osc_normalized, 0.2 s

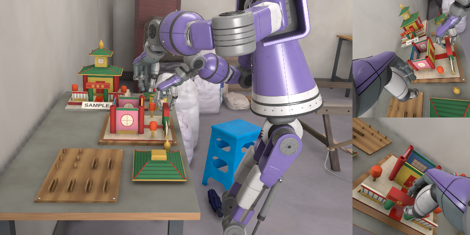R 357 -91 881, 0 4 -100, 99 15 0, 19, tips 15 30 125, 24 63 126, 6 63 125, -10 43 56. L 393 169 1027, 0 -1 -100, -64 77 0, 19, tips 15 -30 124, 23 -64 125, 7 -64 125, -10 -40 66. Base. Camera 205 1343 1346, 7 -94 -33, -99 -9 5

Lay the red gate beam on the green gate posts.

[0.000, 0.000, 0.000, 0.000, 0.000, 0.000, 0.53, -0.001, -0.032, 0.003, 0.002, 0.020, 0.000, 0.000, 0.023, 0.003, 0.000, -0.008, 0.000, 0.000, 0.000, 0.000, 0.000, 0.000, 0.000, 0.59, 0.000, 0.000, 0.000, 0.000, 0.000, 0.000, 0.000, 0.000, 0.000, 0.000, 0.000, 0.000, 0.000, 0.000, 0.000]
